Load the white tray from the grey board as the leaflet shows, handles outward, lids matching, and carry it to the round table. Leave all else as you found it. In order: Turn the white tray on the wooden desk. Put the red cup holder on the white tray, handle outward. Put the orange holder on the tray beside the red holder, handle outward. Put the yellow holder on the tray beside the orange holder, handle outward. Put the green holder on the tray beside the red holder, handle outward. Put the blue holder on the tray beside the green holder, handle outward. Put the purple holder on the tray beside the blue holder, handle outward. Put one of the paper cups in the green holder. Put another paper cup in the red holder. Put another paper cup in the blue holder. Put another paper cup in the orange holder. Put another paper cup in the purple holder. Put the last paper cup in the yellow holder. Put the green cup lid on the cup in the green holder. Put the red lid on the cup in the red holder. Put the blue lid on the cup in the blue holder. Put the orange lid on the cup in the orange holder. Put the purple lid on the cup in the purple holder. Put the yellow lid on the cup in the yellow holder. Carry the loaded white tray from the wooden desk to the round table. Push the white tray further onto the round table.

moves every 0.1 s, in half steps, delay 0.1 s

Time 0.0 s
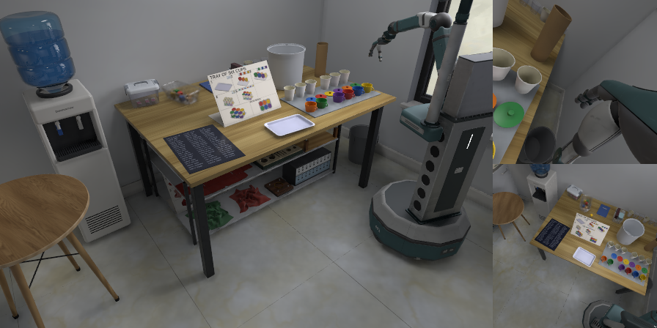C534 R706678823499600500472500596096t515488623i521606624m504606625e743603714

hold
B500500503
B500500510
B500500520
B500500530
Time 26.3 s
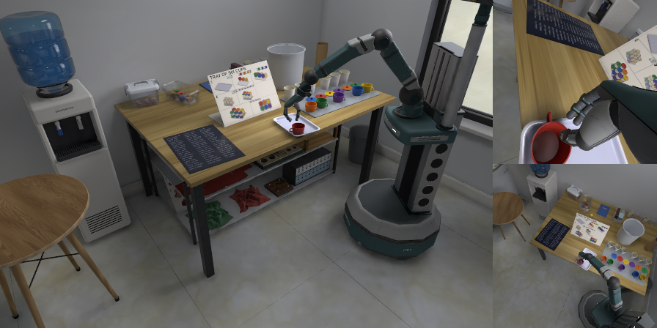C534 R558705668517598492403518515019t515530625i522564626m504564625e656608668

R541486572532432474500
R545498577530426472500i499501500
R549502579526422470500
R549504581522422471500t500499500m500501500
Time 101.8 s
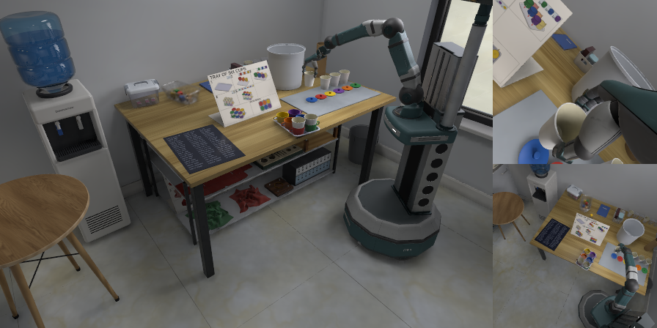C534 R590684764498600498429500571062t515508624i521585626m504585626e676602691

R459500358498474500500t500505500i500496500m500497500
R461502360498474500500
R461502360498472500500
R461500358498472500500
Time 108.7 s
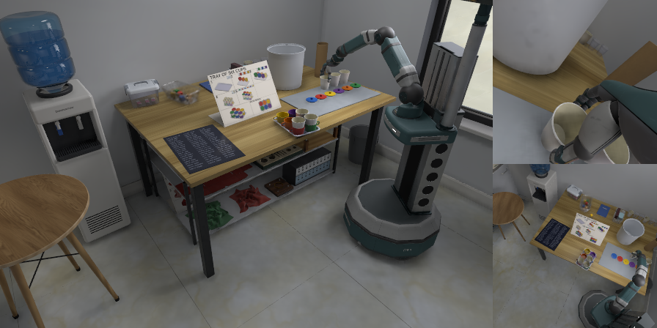C534 R626710817491600497468500595077t515502624i521593626m504594625e678619721

hold
R500500500t500505500i500496500m500495500
R500502500t500505500
Rm500495500
Rt500504500i500496500m500495500
Rt500504500i500496500m500495500
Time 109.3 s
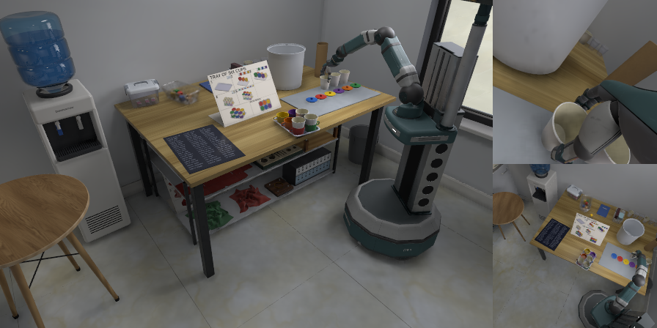C534 R626710817491600497468500595069t515505624i521589626m504589625e678619721

Rt500504500i500496500m500495500
Rt500501500i500501500m500499500
Rt500505500i500498500
hold
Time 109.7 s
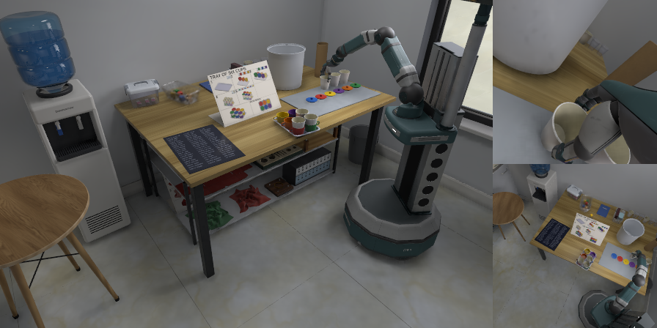C534 R626710817491600497468500595065t516506624i521587626m504586625e678619721

R500496500t500506500i500497500m500498500
R500478500i500497500m500497500
R500454500i500496500
R500426500t500505500m500497500
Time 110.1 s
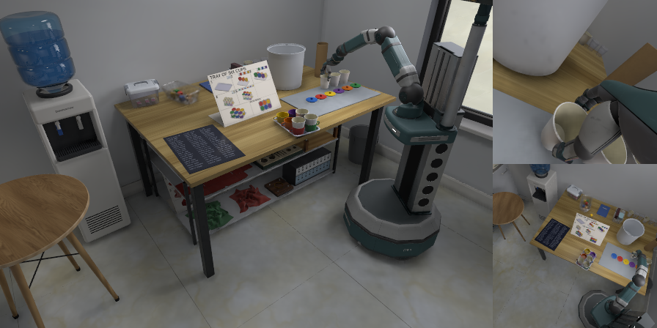C534 R626707817491600497468500595063t516508624i521586626m504586625e678618720

R498410494
R484408471500496500500
R470418442500490500500
R454452413500486500500
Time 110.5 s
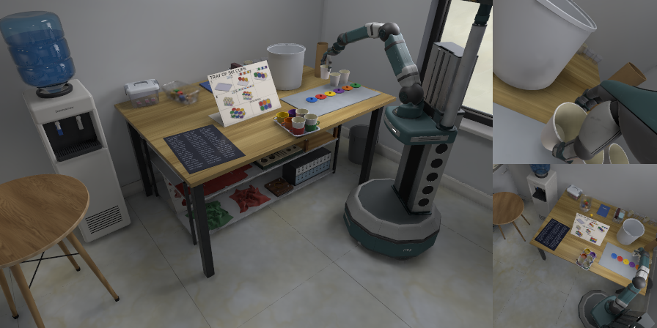C534 R624688813491600497466500594062t515508624i521585626m504585625e680612714

R441482389498482500500t500506500i500497500m500497500
R434498380498478498500
R432500378498478500500
R432502378500478500500
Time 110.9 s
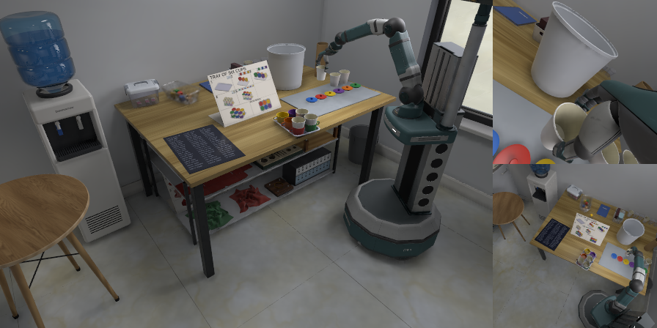C534 R610684787492600496452500588061t515509624i521585626m504584626e681603698

R430502376498476500500
R430500376498474500500
R430500376498474500500
R430500374498474500500
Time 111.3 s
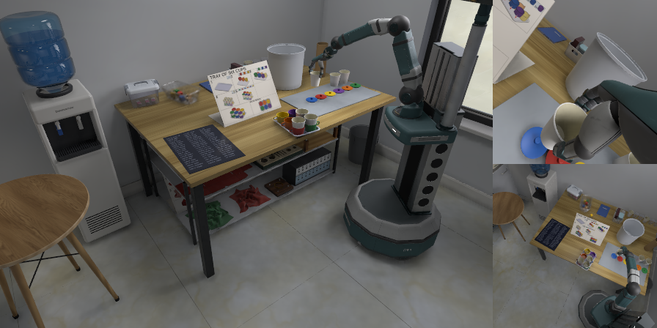C534 R597684761493600495436500577060t515509624i521584626m504584626e681599687

R430502374498472500500
R430502374500472500500t500505500i500496500m500497499
R430500372498472500500
R430500372498472500500
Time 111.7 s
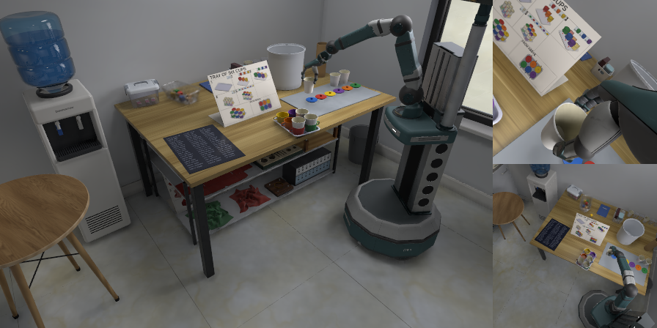C534 R583684735495600493422500563059t515509624i521584626m504583625e680597680

R430502372498472500500
R430502372498472502500
R430500370498472502500
R430500372498472500500
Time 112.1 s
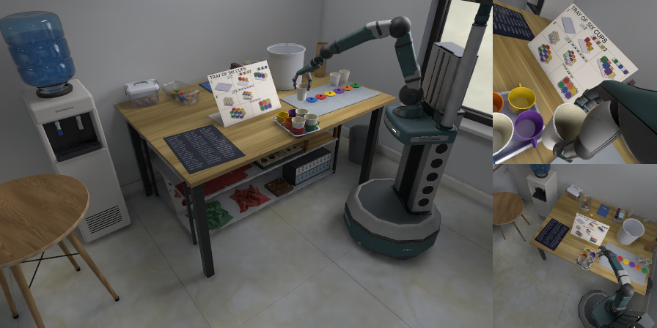C534 R571684713496600492412500547058t515510624i521583626m504583625e677598677

R432502374498474500500
R439504386498476502500
R450506401500480502500
R463516426498486500500
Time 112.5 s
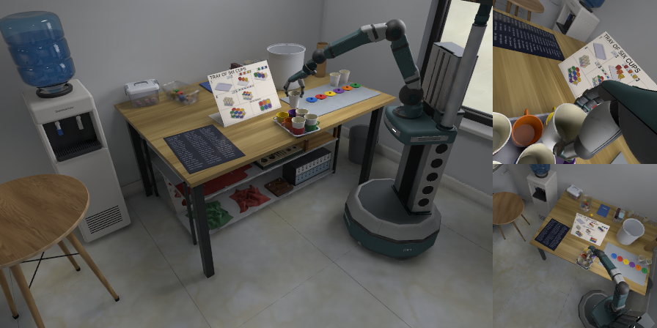C534 R557684687498600492404500529058t515510625i521583626m504583625e668601672

R475524451498492500500
R486516475
R495506490
hold
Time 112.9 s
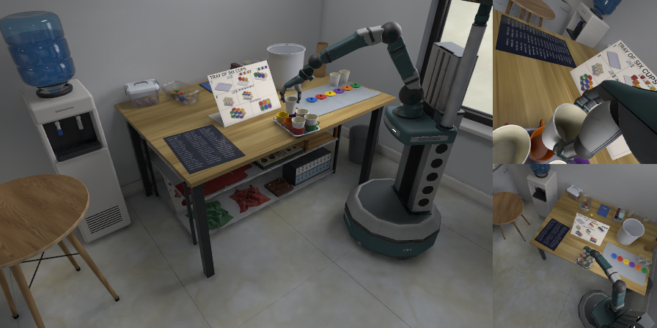C534 R554688680498600491403500526058t515510625i521583626m504583625e665602670

hold
R500520498
R500542500t499506500m500497500
R500560500
R500568500
